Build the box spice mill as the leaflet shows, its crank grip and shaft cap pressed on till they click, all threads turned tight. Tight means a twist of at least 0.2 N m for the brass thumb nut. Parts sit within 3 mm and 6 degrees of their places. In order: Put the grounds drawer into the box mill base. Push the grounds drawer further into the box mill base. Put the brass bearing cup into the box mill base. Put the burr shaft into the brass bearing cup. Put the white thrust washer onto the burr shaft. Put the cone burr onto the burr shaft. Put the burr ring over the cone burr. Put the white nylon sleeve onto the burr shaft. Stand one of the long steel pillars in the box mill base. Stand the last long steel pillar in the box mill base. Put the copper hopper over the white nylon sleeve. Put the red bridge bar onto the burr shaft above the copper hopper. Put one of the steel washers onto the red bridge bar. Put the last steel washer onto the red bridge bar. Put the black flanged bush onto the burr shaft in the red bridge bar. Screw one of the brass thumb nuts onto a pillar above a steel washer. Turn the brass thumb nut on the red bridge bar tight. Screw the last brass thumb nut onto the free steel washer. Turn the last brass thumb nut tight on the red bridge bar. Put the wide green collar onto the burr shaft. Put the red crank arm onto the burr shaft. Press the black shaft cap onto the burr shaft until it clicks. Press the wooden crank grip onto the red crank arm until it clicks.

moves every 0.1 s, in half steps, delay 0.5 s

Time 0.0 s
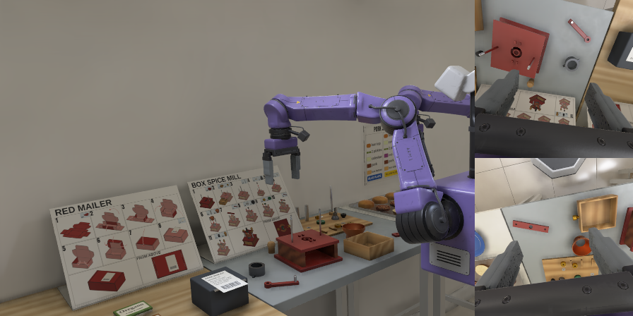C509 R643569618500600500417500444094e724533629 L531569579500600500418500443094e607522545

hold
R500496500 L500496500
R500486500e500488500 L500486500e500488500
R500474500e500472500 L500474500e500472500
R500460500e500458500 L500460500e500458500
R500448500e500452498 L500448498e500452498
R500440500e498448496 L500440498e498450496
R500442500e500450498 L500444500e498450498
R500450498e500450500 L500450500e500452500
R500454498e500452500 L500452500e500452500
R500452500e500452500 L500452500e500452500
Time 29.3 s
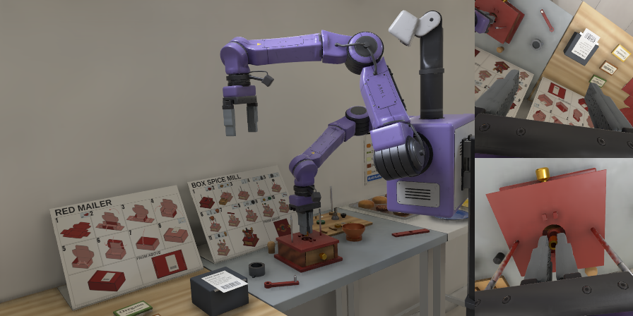C509 R550620602500600500411500454012e609532652 L502529556500600500440500420094e585480544

R500506500
R500508500
R500506500
R500506500
hold
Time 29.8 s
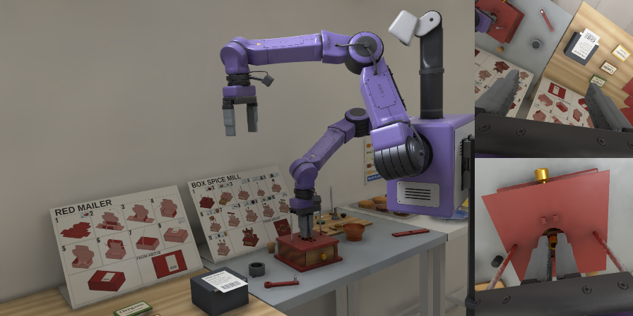C509 R550622602500600500411500454012e609534652 L502529556500600500440500420094e585480544

hold
hold
hold
R500502500500500500514
hold
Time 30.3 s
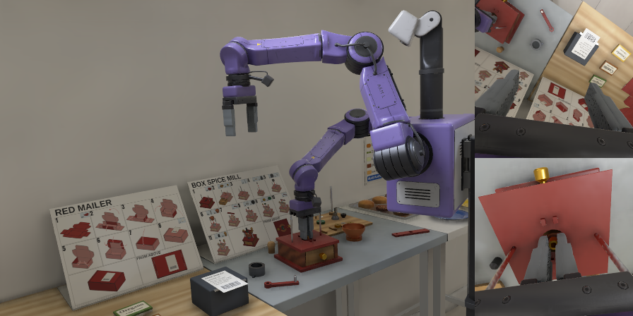C509 R550624602500600500411500454012e609535652 L502529556500600500440500420094e585480544

hold
hold
R500478502500502500500
R500444506
R501424530500506500500
R501434570500512500500
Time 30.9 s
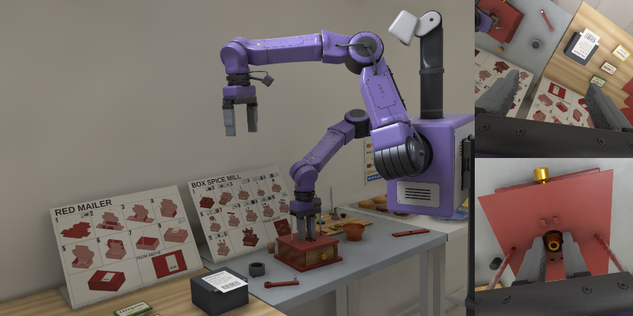C509 R550624602500600500411500454026e608535651 L502529556500600500440500420094e585480544

R502456604500518500500
R504476622500522498500e547478553
R510486626500526498500
R520490626500528498500
R532488621502530500500
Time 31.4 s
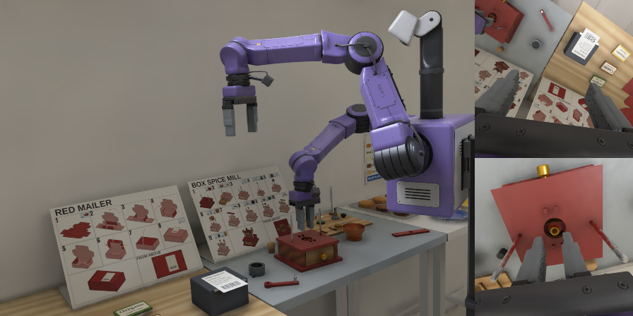C509 R550614605500600500410500456026e610530653 L502529556500600500440500420094e585480544

R542490619502532500500
R546488617502534500500
R550490617500536500500
R552490615500536498500
R554490615500536498500
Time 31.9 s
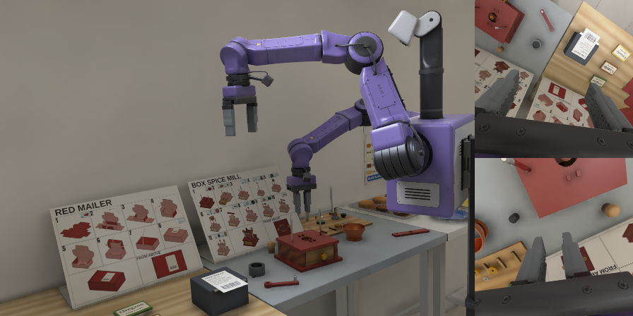C509 R552609633500600499403500474026e622525666 L502529556500600500440500420094e585480544

R558490613502534498500
R560488613502534500500
R560490611502534500500
R560490611500534500500
R560490611500532500500
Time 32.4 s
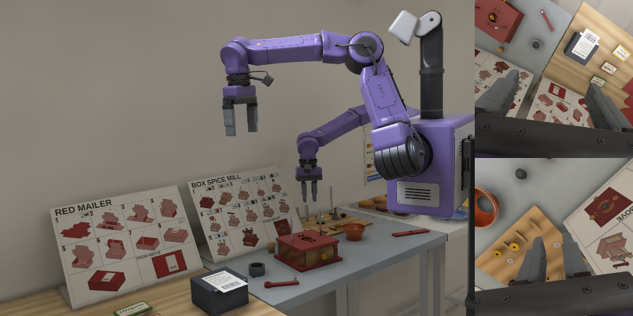C509 R564607660500600500400500502026e639523678 L502529556500600500440500420094e585480544

R560488611500530500500
R560490611502528498500
R562490611502526498500
R560490607502522498500
R556490601500518500500
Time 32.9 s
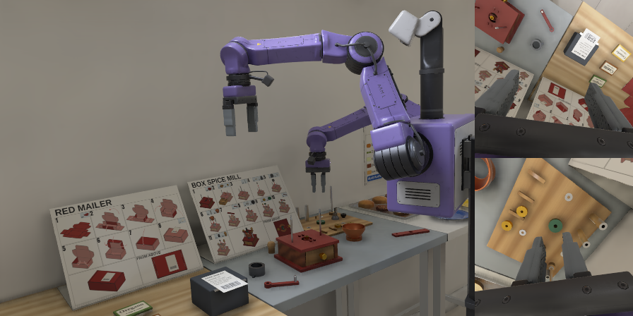C509 R578604686500600500404500530026e656524685 L502529556500600500440500420094e585480544

R541492577500512500500
R523496542
R506498512502502498500
hold
hold
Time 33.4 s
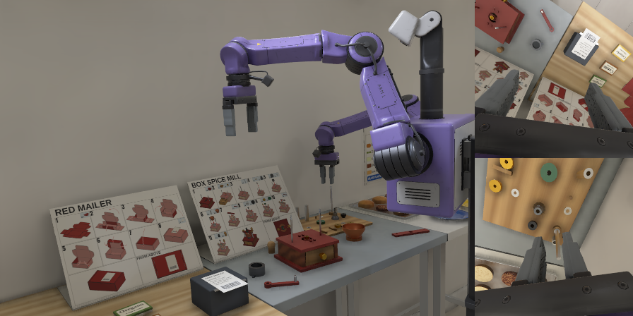C509 R592602712500600500413500549026e669526687 L502529556500600500440500420094e585480544

hold
hold
R500522500500496502500
R500542500500494502500
R500560500498494500500
